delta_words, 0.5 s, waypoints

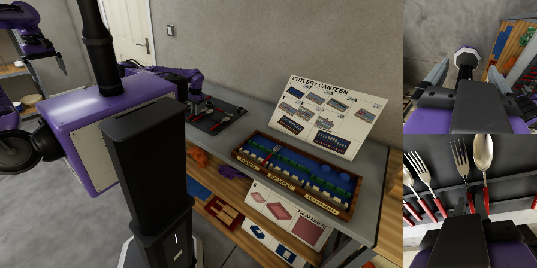R -21 587 995, 0 100 0, 76 0 -65, 25. L -619 304 788, 0 100 0, 67 0 74, 94. Base. Camera 1486, 2 60 80, 100 -3 0

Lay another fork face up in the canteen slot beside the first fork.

R left 1 down 14 tipaway 0 L right 0 B500500500
